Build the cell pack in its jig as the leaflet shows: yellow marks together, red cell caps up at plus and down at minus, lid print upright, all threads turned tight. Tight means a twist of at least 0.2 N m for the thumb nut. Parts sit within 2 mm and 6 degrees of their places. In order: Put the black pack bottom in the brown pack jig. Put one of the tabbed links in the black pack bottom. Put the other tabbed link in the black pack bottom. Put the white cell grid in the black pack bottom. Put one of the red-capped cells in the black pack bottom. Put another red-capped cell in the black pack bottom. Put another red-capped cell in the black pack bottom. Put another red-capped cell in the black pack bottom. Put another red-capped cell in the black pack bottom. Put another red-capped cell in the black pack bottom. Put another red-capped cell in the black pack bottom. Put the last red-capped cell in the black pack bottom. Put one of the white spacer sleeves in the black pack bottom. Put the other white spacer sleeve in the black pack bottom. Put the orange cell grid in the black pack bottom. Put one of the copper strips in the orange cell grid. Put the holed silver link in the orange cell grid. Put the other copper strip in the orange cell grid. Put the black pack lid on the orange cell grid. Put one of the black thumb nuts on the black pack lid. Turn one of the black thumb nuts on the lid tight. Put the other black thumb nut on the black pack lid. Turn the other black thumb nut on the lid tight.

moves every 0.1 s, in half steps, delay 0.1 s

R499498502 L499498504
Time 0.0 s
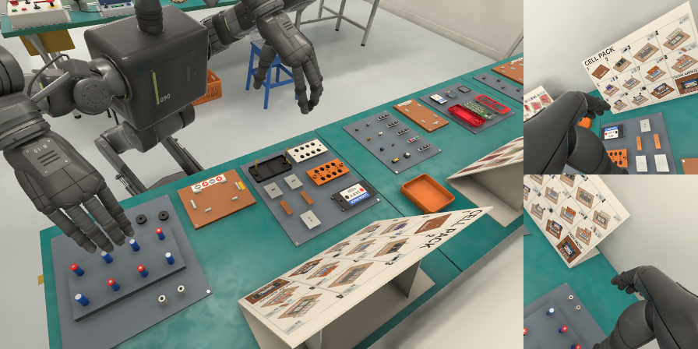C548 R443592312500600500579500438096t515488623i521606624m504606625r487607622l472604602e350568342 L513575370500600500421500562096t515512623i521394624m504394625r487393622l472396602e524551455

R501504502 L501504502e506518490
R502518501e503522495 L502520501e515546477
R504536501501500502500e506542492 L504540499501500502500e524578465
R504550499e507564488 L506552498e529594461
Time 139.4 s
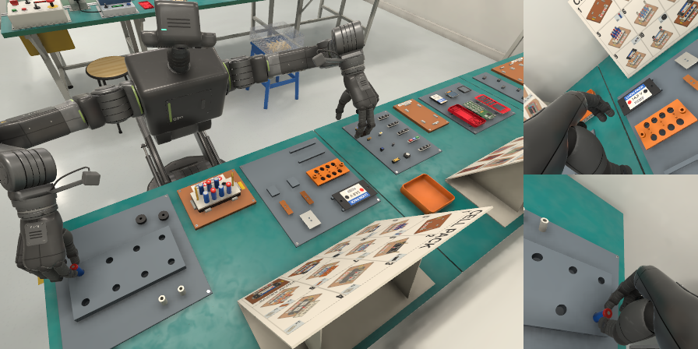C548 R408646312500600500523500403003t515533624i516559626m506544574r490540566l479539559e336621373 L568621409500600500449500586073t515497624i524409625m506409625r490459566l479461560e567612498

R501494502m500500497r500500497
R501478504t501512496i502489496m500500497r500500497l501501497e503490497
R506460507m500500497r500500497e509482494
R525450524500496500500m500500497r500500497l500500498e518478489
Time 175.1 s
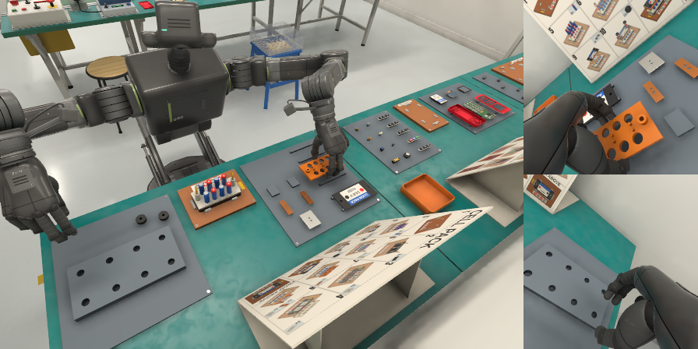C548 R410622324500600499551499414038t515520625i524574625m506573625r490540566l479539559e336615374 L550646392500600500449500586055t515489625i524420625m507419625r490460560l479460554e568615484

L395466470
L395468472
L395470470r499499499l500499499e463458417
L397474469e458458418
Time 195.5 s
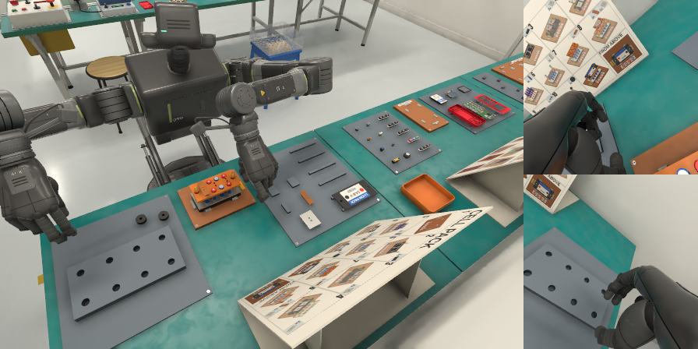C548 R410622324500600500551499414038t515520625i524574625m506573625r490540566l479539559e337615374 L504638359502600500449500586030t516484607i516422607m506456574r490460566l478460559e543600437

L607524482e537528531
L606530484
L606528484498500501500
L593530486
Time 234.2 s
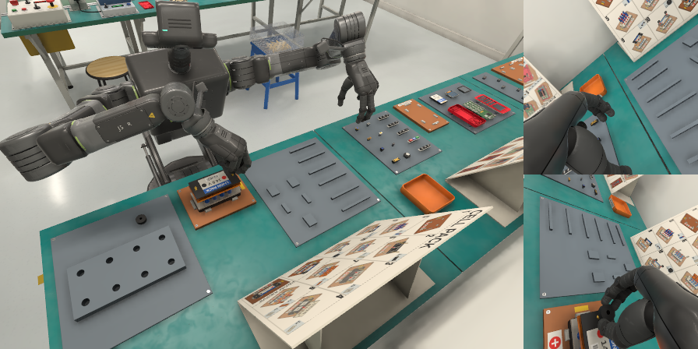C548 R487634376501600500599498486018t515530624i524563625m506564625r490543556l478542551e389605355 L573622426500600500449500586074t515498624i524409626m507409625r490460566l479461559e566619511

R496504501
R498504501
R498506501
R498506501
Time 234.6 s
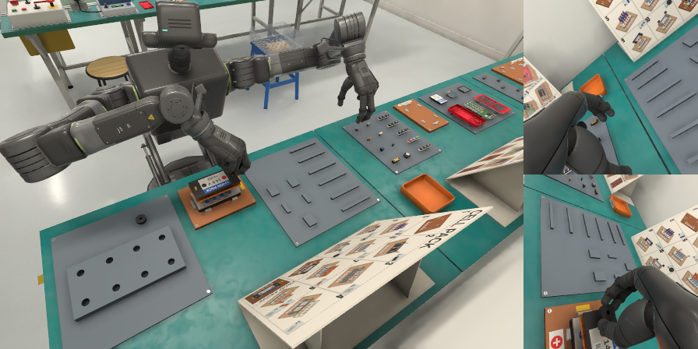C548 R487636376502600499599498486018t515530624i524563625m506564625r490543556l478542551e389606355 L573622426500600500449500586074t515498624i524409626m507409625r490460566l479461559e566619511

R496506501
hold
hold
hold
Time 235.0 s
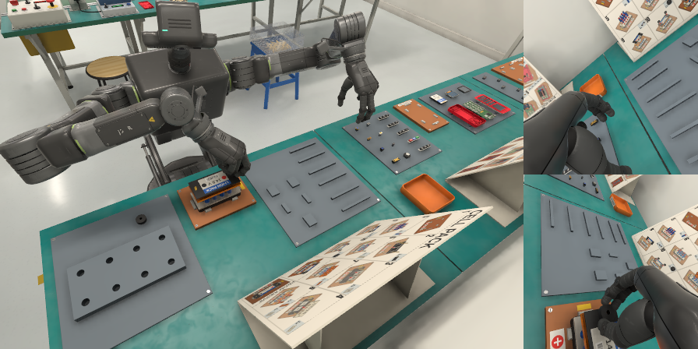C548 R487637376502600499599498486018t515531624i524563625m506564625r490543556l478542551e389606355 L573622426500600500449500586074t515498624i524409626m507409625r490460566l479461559e566619511

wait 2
R499498502501542502500e513464511
R501500502503586503500 Le496494501
R501500502501610504500t503512497i498494498m500493497
R501500502501612502500t504514496i498494498m500492497
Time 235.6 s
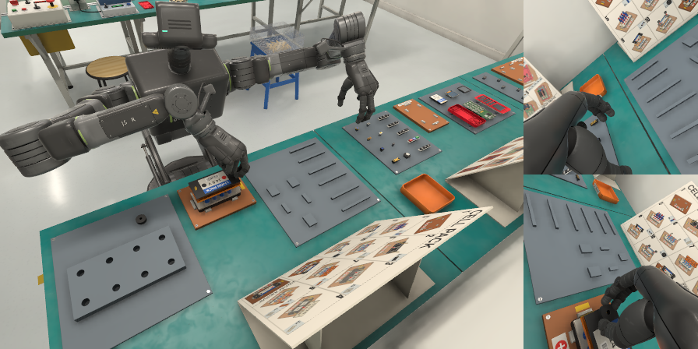C548 R487637376500600501588500452018t514531624i524562625m506564625r490543556l478542551e394596358 L573622426500600500449500586074t515498624i524409626m507409625r490460566l479461559e566618512

R501500502500614500500t504515496i498493498m500491497
R500498500500614500500t503516495m500491496e591442548
R500498500498614501500
R501498502498614501500e593454560
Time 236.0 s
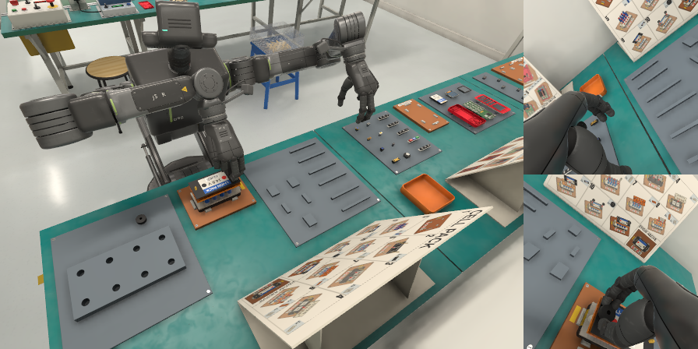C548 R487637376500600501529501404017t515531624i523562625m506564625r490543556l478542551e410585367 L573622426500600500449500586074t515498624i524409626m507409625r490460566l479461559e566618512

R500500500498614501500e589462563
R500498500501614502500e581460572
R498498499501614502500e575474565
R498498499500614500500
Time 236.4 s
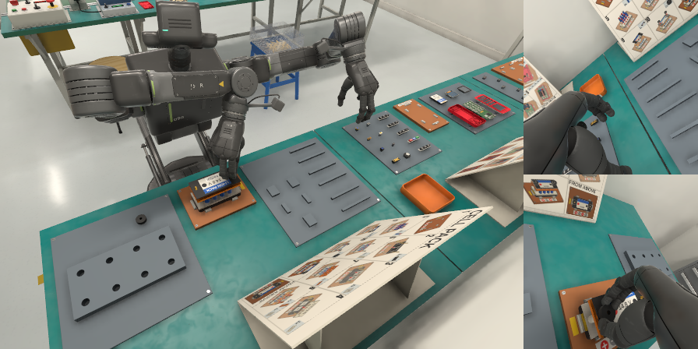C548 R488637376500600501454501411017t515531624i523563625m506564625r490543556l478542551e426578379 L573622426500600500449500586074t515498624i524409626m507409625r490460566l479461559e566618511

R498500499498614501500e562508539
R498500499501610502500e558500549
R498498501500598500500e547490554
R498498499500584500500e539494546
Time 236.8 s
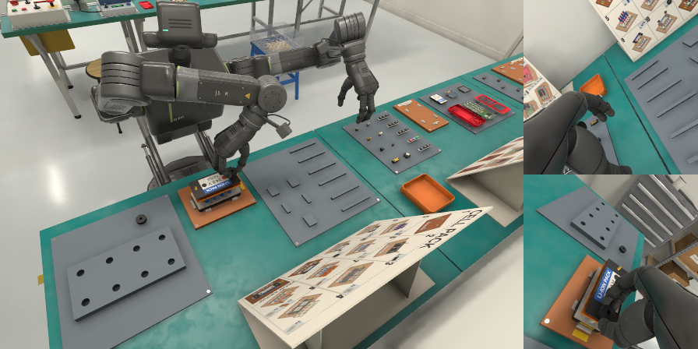C548 R488637376500600500408500460017t515531624i523563625m506564625r490543556l478542551e434578386 L573622426500600500449500586074t515498624i524409626m507409625r490460566l479461559e566618511

R498498499500570500500e533494547
R498498501500546500500
R498498501
Re505502505
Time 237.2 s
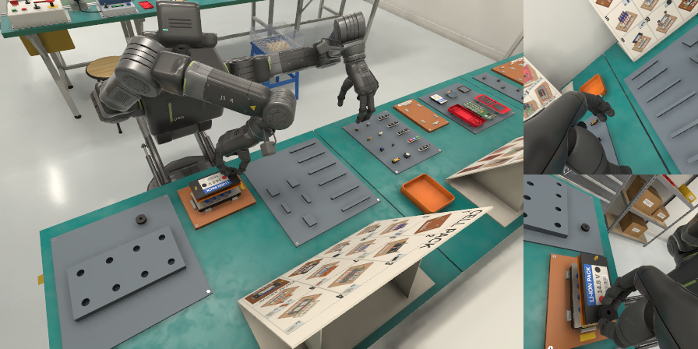C548 R488637376500600500400500509017t515531624i523563625m506564625r490543556l478542551e440577394 L573622427500600500449500586074t515498624i524409626m507409625r490460566l479461559e566618511

hold
Rt502510497i500494498m500493498
hold
Rt501505499i499497499m500497499
R494498502499496498500t500501500i499500500m500500499
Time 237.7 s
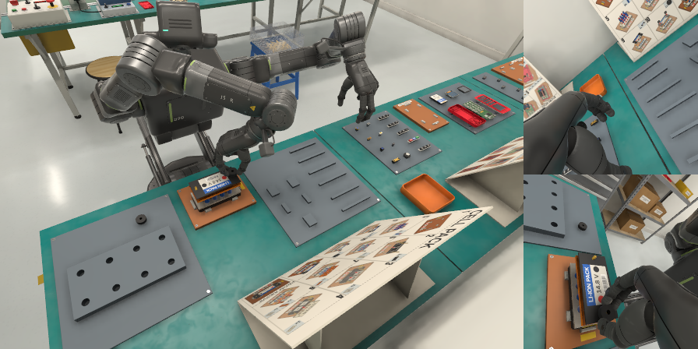C548 R488637376500600500400500509018t515531624i524563625m507564625r490543556l478542551e441576395 L573622426500600500449500586074t515498624i524409626m507409625r490460566l479461559e566618511

R494498502500488500500t500499500i499501500m500501500e493502489
R494498502500476500500t500499500i500502500m500502500e492504484
R496500499500452500500t500499499i500502500m500502500e484508471
R496500501500420500500t500498500i500503500m500503500e472512456
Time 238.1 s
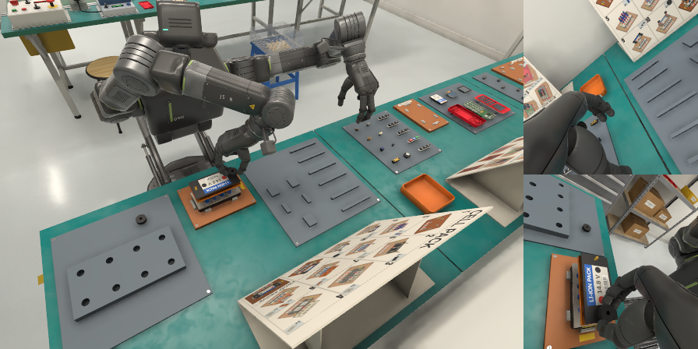C548 R487637376500600500400500498022t515528624i523565625m507566625r490543556l478542551e438576392 L573622426500600500449500586074t515498624i524409626m507409625r490460566l479461559e566618511

R498498501500396500500t499496500i500505500m500503500r500499504l501498502e460524434
R498498501499388498500t499496500l500499503
R500496500499388498500r500498507l500498506
R499496502499388498500t500499500l500499504
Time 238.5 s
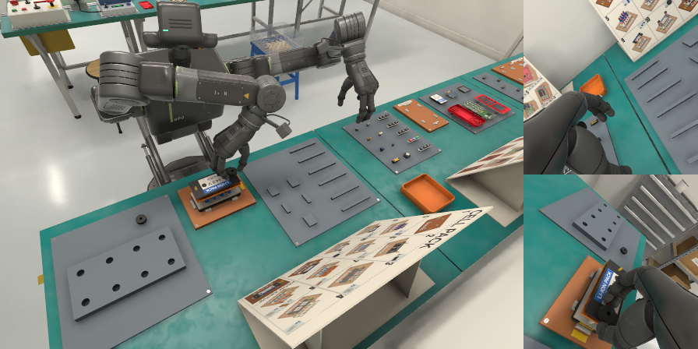C548 R487637375500600501425501434031t515524624i523570625m507569625r490542559l478541553e428577382 L573622426500600500449500586074t515498624i524409626m507409625r490460566l479461559e566618511

R499498502500388500500m500501500r500500503l500500502
R498498501500388500500r500500502l501500502
R498498501500390500500r500500502
R497498503499388498500l500500502
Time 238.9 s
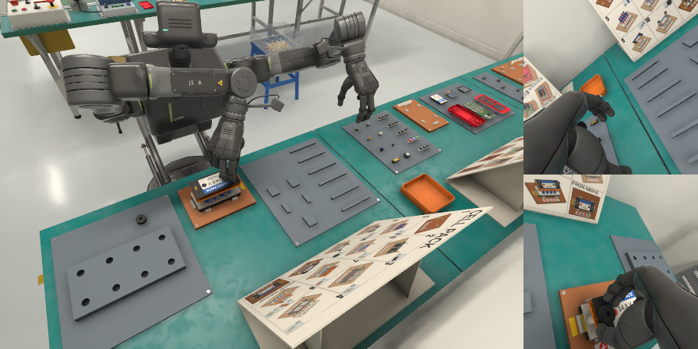C548 R488637376500600501493501400032t515523624i523570625m507570625r490541564l479540558e413578373 L573622426499600500449500586074t515498624i524409626m507409625r490460566l479461559e566618511

R497498503499388498500r500500501l500500501
R497498503499388498500e414552448
R496498501500388500500
R496500501500388500500l500499501
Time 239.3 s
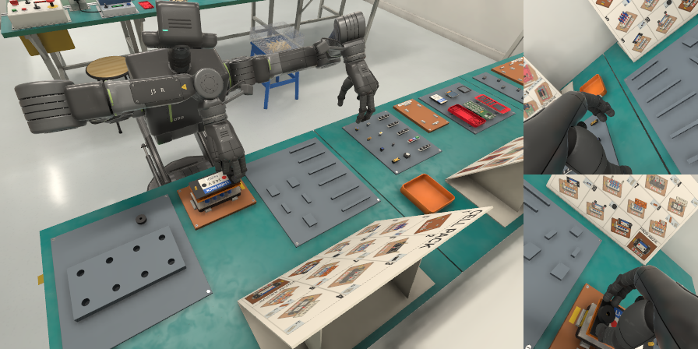C548 R488637376500600500565500424032t515523624i523570625m507570625r490541565l479540559e396588363 L573621426500600500449500586074t515498624i524409626m507409625r490460566l479461559e566618512

R496500501502390499500e447574462
R498500499502392499500
R498498501502394499500e495590466
R498498501502392499500
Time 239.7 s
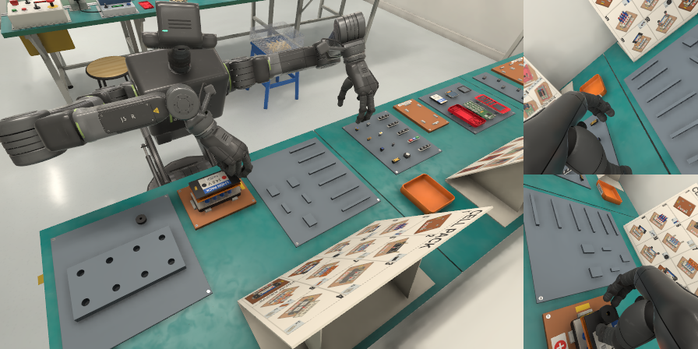C548 R487637376500600499600500490032t515523624i523570625m507570625r490541566l478539560e389603356 L573622426500600500449500586074t515498624i524409626m507409625r490460566l479461559e566619511

R496500501502392499500
R496498499502388499500
R496498501500388500500
R498498501500386500500e591526507
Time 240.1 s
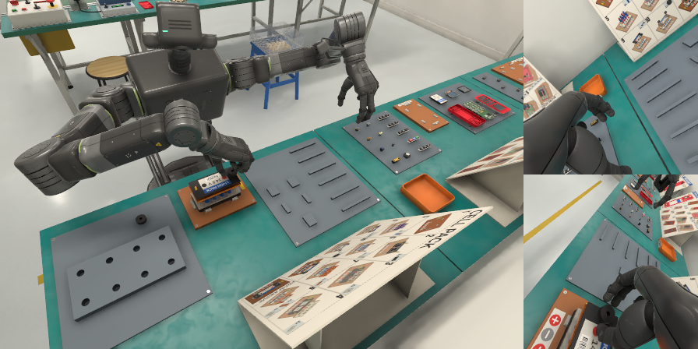C548 R487637376500600500585500552032t515523624i523570625m507570625r490541566l478539560e396614353 L573622426500600500449500586074t515498624i524409626m507409625r490460566l479461559e566619511

R498500501500388500500e598502518
R496498501500386500500
R496498501500394500500e594476533
R496500501498408501500e575460534
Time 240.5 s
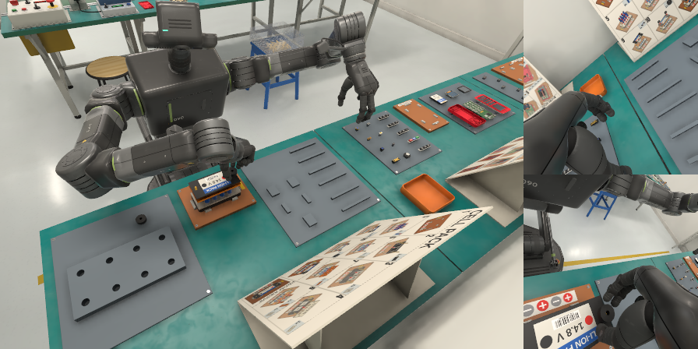C548 R487637376501600500524499597032t515523624i523570625m507570625r490541566l478539560e414617355 L573621426500600500449500586074t515498624i524409626m507409625r490460566l479461559e566618512

R498498499498424501500e559452534
R498498501498432501500e544434540
R498498501498436501500e539402554
R496496501498440501500e540384572 Le501500498
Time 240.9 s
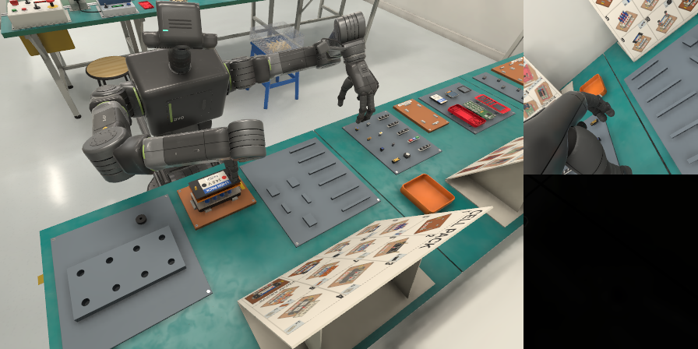C548 R487637376500600501462499593032t515523624i523570625m507570625r490541566l478539560e427602365 L573622426500600500449500586074t515498624i524409626m507409625r490460566l479461559e566618512

R496498501498442501500e544390588
R498498499500448500500e550410596
R497496497500466500500
hold
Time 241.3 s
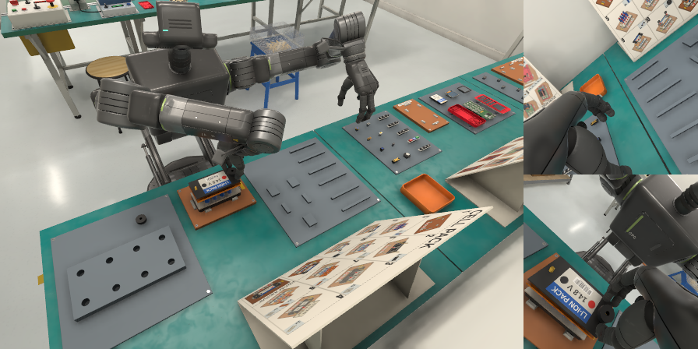C548 R487637376500600500431500572032t515523624i523570625m507570625r490541566l478539560e435584381 L573621427500600500449500586074t515498624i524409626m507409625r490460566l479461559e566618512

hold
hold
hold
Rt500506500i501494500m500495500e506498507
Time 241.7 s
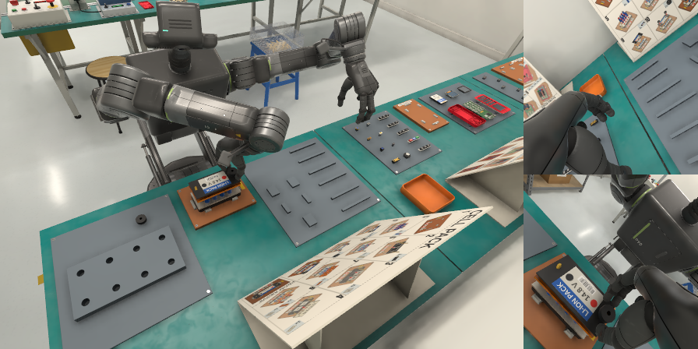C548 R487637376500600501429499570032t515523624i523570625m507570625r490541566l478539560e435584381 L573622426500600500449500586074t515498624i524409626m507409625r490460566l479461559e566618511

R499498502499506498500t500511500i501489500m500489500
R497500503499544498500t500505499i500498499m500498499l501500499e475514467
R496500501500584500500t501510497i499497498m499497498r500500498l501501498e443532434
R496500499500610500500t501516495i498496498m499496498r500500497l501500497e416540419
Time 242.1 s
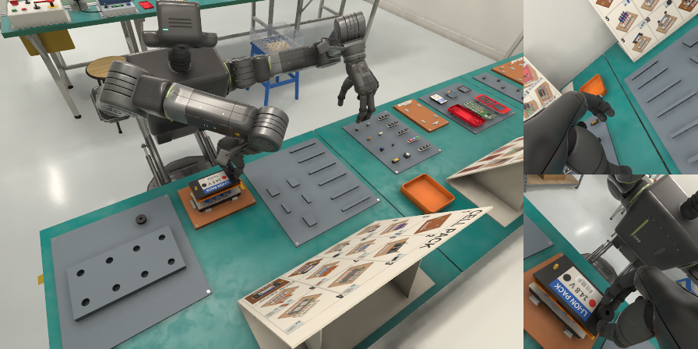C548 R487637376501600500443500582021t515528624i524564625m507565625r490541565l479539559e429586375 L573622427499600500449500586074t515498624i524409626m507409625r490460566l479461559e566618512

R496498501500616500500i499494498m500494498l501500497e399540423
R495498503500618500500i499493499m500493498r500500497e391540432
R497496505502616499500t503514496r500500497l501500497e392542444
R497498505501618498500m500493498e391538456
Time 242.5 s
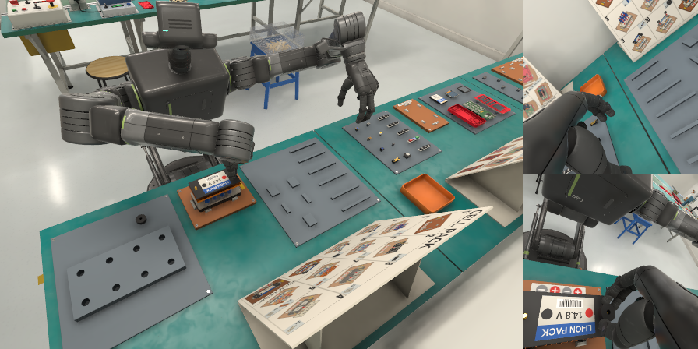C548 R487637376499600499518501598018t513531624i524563625m506564624r490540562l479539556e408593362 L573622426500600500449500586074t515498624i524409626m507409625r490460566l479461559e566618512

R499498502501618498500t504515496i499494498r500500497l500500498e397514478
R499496502499616498500
R499496504499616498500r500501497l500501498e428438532
R499498504499612498500e445410556
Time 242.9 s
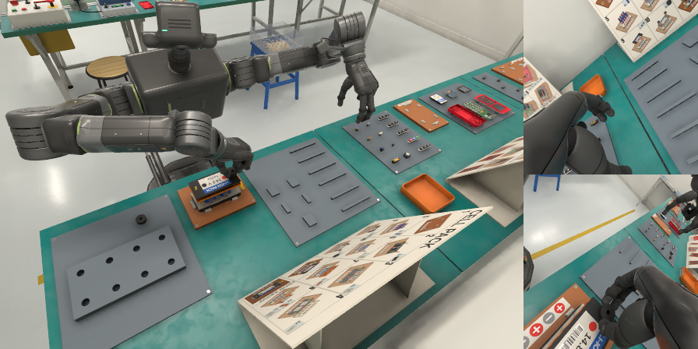C548 R487637376499600500577501564018t514531624i524563625m506564624r491540559l479539554e394593360 L573621426500600500449500586074t515498624i524409626m507409625r490460566l479461559e566618512

R501498502499608498500
R501498502499596498500r499501499l500501499e498386596
R501496502499586498500e517400595
R499498502498578501500e524438566
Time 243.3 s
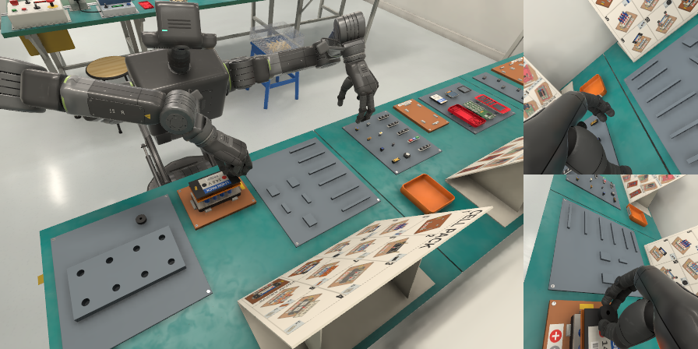C548 R487637376500600501599500488018t514530624i524562624m506563624r490542557l479541552e387569378 L573621426500600500449500586074t515498624i524409626m507409625r490460566l479461559e566618512

R501498502498580501500t504516495r500501499l500501499e530470534
R500498500498584501500e539484521
R500496500499590498500e551486520
R500498500498600501500e570496513
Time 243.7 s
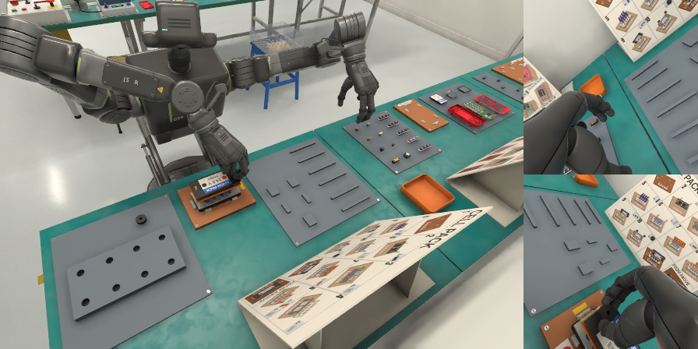C548 R487637376500600501578501438018t514530624i524562624m506564625r490542556l478542551e394564384 L573622426500600500449500586074t515498624i524409626m507409625r490460566l479461559e566618512

R502498499498612501500e588512497
R501498498498616501500e601532484
R499498498498618501500e605550474
R498498499498618501500e606552484
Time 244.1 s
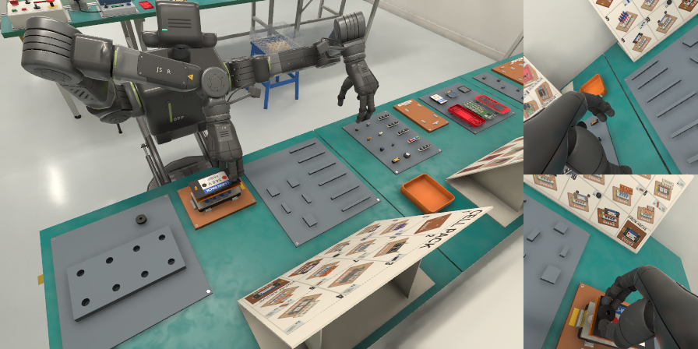C548 R488637376501600501514501401018t513531624i524563624m506564625r490542556l478542551e411569382 L573622426500600500449500586074t515498624i524409626m507409625r490460566l479461559e566618511

R498498501499618502500
R498498501501616502500
R496498501501616502500e579548502
R496498499501616502500t505515495m499493497e568542505
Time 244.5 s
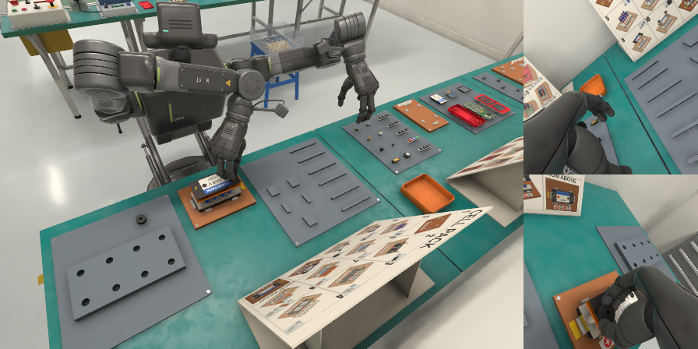C548 R488637376501600501438501421018t514531624i524563625m506564625r490542556l478542551e428576383 L573622427500600500449500586074t515498624i524409626m507409625r490460566l479461559e566618511

R496500499501612502500e558516530
R496496499499598502500e546494550
R494496500498584501500e538494544
R496498499500574500500e536490550
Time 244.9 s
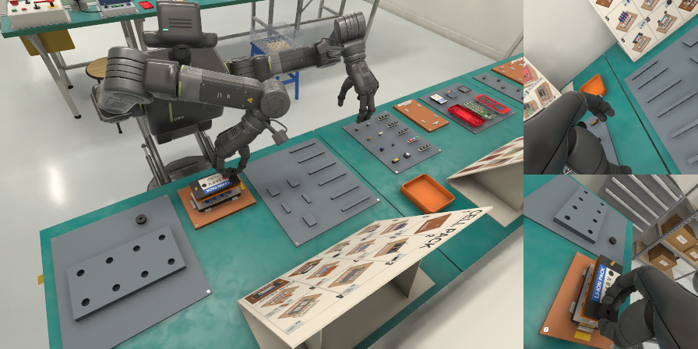C548 R487637376500600500402500481018t515531624i524563625m505563624r490542556l478542551e437577390 L573622427500600500449500586074t515498624i524409626m507409625r490460566l479461559e566618511

R496496499500548500500
R496496501e516498523
Rt502514496
hold
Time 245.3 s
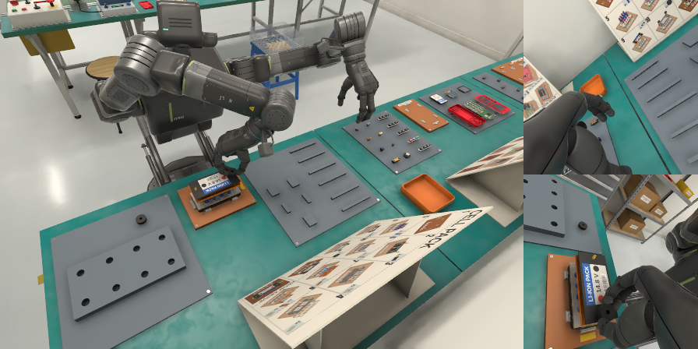C548 R487637376500600501400500509018t516531624i524563625m505563624r490542556l478542551e440576394 L573622427500600500449500586074t515498624i524409626m507409625r490460566l479461559e566618512

hold
hold
R496498499500498500500t501511497i499495499m500495498
R496498499500494500500t500504499i500498499m500498499e500506492
R496498501500482500500t500499500i500501500m500501500e496506486
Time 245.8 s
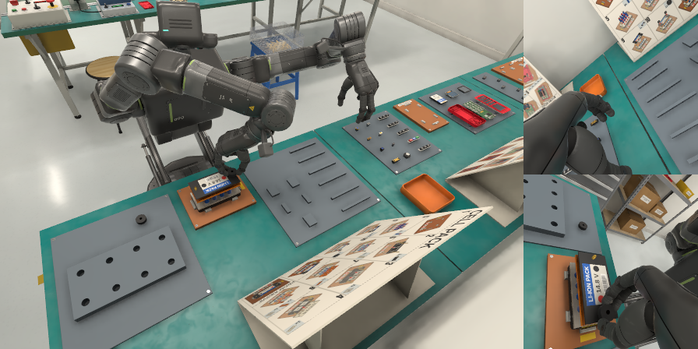C548 R487637376500600500400500508018t515530624i523563625m505563624r490542556l478542551e440576395 L573622426500600500449500586074t515498624i524409626m507409625r490460566l479461559e566618511

R496498501500466500500i500502500e490506480
R498498501500436500500t500499500i500502500m500502500e478510464
R498498501500408500500t500498500i500503500m500503500e464518443
R499498502499392498500t500498500m500503500e458524435
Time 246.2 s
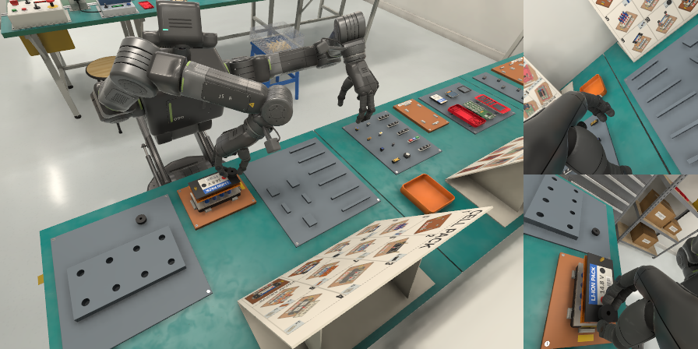C548 R487637376500600501403500476023t516528624i524565625m505565624r490542556l478542551e435577387 L573622426500600500449500586074t515498624i524409626m507409625r490460566l479461559e566618511

R499496502499388498500t500498499
R500496500499388498500t500498500i500502500m500501500r500498502l500499501e445488471
R500496500498388499500m501502501r500498506l500498505
R499498502499388498500i500502501r500499505l500499504
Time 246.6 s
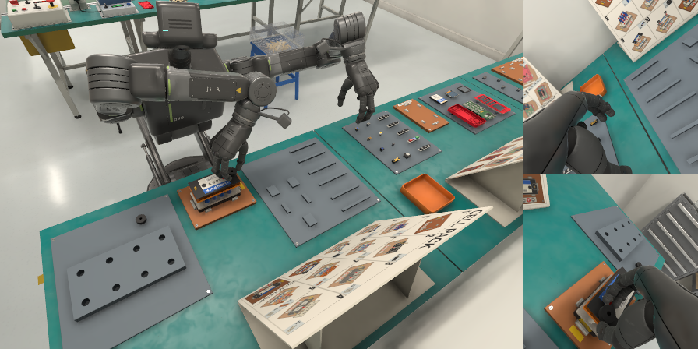C548 R488637376500600501448501415028t515525624i524568625m505568624r490541557l478541551e423576379 L573621426500600500449500586074t515498624i524409626m507409625r490460566l479461559e566618512

R497500503500388500500r500500503l501499506
R498498501500388500500t500499500m500501500r500500502
R498498501500388500500r500500502l501499504
R497498503500390500500r500500502l500500502
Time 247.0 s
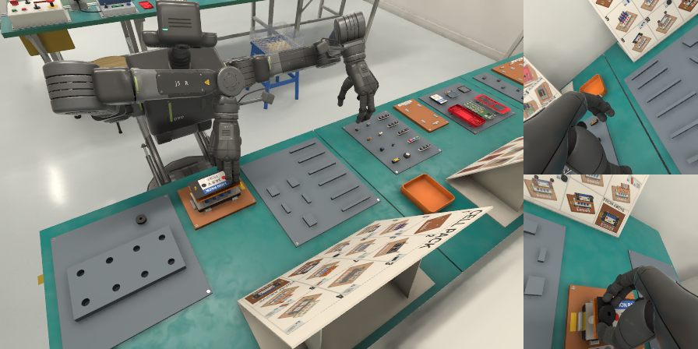C548 R488637376500600500523500403030t515524624i524569626m506570625r490540562l479539558e406581369 L573622426499600500449500586074t515498624i524409626m507409625r490460566l479461559e566618512

R497498503500388500500r500500502l500500501e416558450
R496498501499388498500r500500502
R496498501501390498500r500500502
R496500501502394499500e458572466
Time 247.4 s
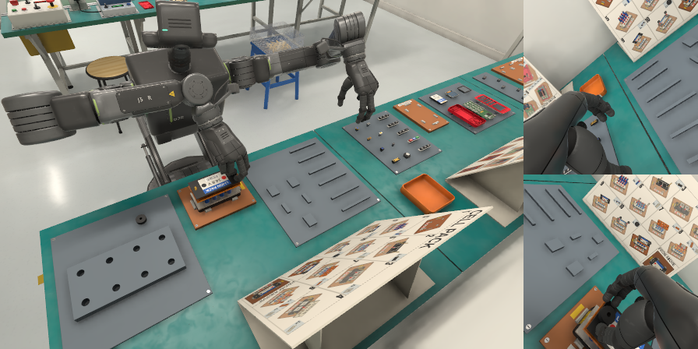C548 R488637376500600499584500446031t515524624i524569626m506570625r490540565l479539559e391594359 L573622426500600500449500586074t515498624i524409626m507409625r490460566l479461559e566618512

R496500501502398499500
R498498501502398499500e494556479
R498498499502396499500
R498498499500392500500
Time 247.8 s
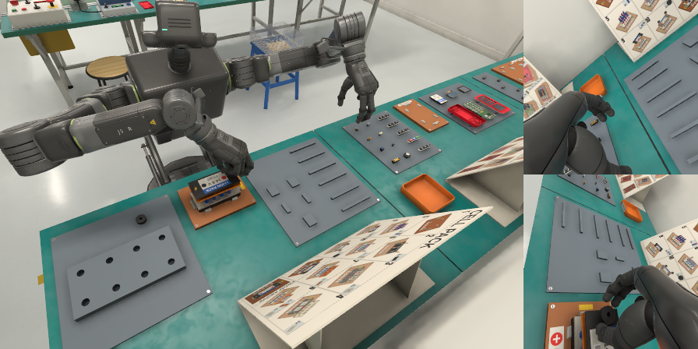C548 R487637376500600500599500514031t515524624i524569626m506570625r490540566l479539559e390605355 L573622426500600500449500586074t515498624i524409626m507409625r490460566l479461559e566618512

R496502501500390500500
R496500501500388500500e584538496
R496498501500386500500
R496496501500386500500
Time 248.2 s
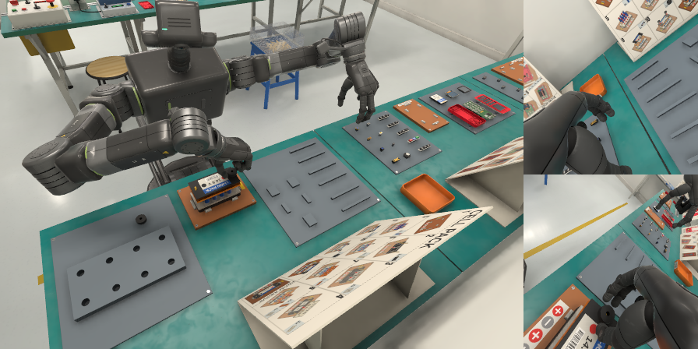C548 R487637376500600500569500572031t515524624i524569626m506570625r490540566l479539559e400613353 L573622426500600500449500586074t515498624i524409626m507409625r490460566l479461559e566618512

R496498501500386500500e606506526
R498498501500398500500e596484533
R498498501498416501500e573464534
R496496501496428501500e555450535
